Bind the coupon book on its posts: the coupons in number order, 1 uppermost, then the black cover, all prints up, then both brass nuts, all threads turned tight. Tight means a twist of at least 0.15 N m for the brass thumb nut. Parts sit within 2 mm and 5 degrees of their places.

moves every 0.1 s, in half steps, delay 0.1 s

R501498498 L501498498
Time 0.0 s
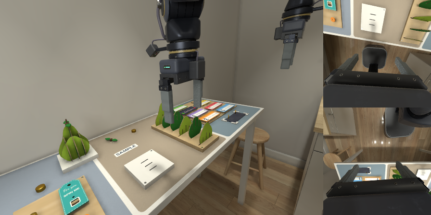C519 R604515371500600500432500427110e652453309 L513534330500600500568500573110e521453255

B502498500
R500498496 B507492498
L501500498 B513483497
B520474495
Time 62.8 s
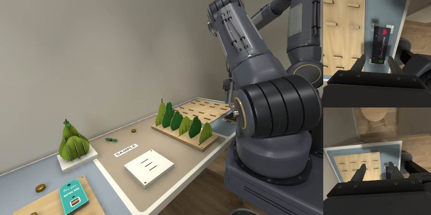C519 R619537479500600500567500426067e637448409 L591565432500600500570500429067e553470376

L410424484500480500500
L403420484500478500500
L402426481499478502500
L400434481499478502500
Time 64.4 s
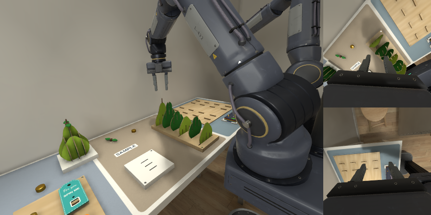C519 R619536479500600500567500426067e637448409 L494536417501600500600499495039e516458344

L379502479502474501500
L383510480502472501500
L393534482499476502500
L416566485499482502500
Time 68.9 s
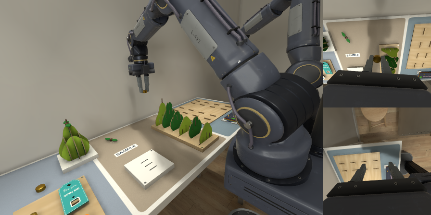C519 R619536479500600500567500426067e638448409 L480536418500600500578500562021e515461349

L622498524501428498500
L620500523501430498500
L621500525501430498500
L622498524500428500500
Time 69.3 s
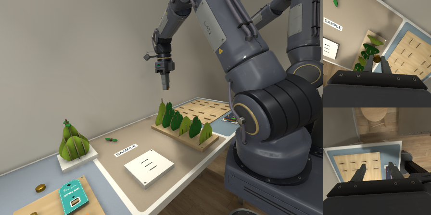C519 R619536479500600500567500426067e637448409 L510537424500600500530500596021e531455352

L622498524500428500500
L617500524502430501500
L615506523500430500500
L616514521501434498500
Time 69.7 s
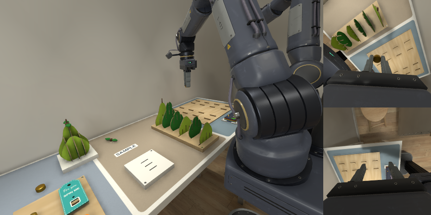C519 R619536479500600500567500426067e637448409 L534537429499600500482500598021e542454355

L614528523503452499500
L610542521502474501500
L605556522500490500500
L598564519
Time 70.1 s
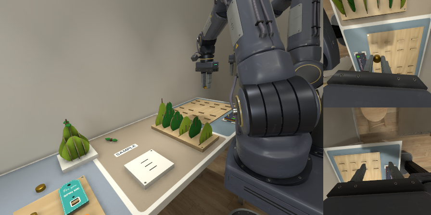C519 R619536479500600500567500426067e637448409 L559543435499600500449500586021e557457361

L594568517
L596568518
L596572518
L593572519
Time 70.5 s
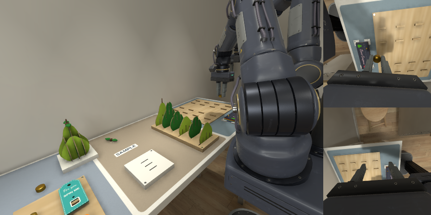C519 R619536479500600500567500426067e637448409 L583560440499600499448500585021e572468372

L583564517
L570552512
L547536507
L525526503
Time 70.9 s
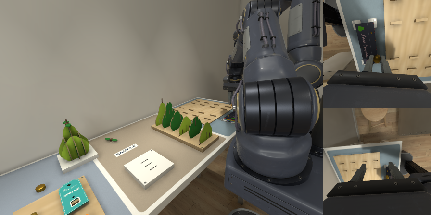C519 R619536480500600500567500426067e637448409 L599572444499600499448500585021e580477377

L511520500
L503514499
L501508498
hold
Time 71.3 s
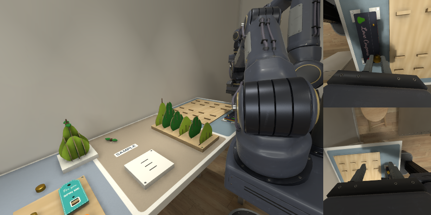C519 R619536479500600500567500426067e637448409 L602577444500600500448500585021e583481379

hold
L499498497
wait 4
L500498496
hold
hold
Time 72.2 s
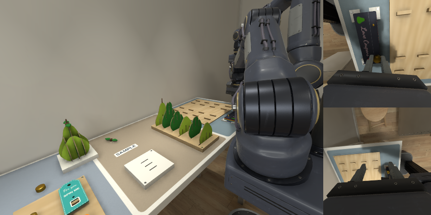C519 R619536480500600500567500426067e637448409 L602578444500600500448500585021e583481379

L499500497
hold
hold
L498500495
L498502495
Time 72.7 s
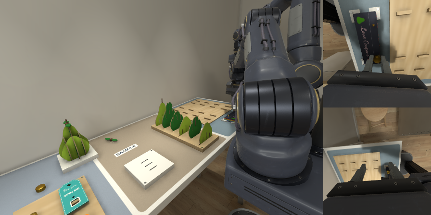C519 R619536480500600500567500426067e637448409 L602578444500600500448500585021e583481379

L497504497
L499506497
L499508497
L499508497
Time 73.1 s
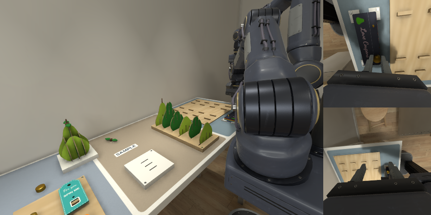C519 R619536480500600500567500426067e637448409 L602580444500600500448500585021e583481379

L499506497
L501502498
hold
hold
L499502497500546500500
